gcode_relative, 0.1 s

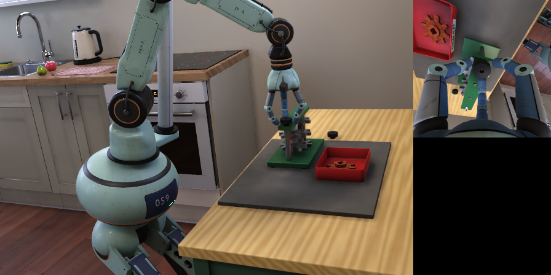R 366 219 167, 0 0 -100, -100 0 0, 44, tips 0 -30 146, 26 15 147, -25 15 147. Base. Camera 1054 -973 587, -61 73 -31, 79 60 -12

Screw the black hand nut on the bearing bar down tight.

G91 G1 X0.0 Y0.0 Z0.0 A0.0 B0.0 C2.5 S43.6
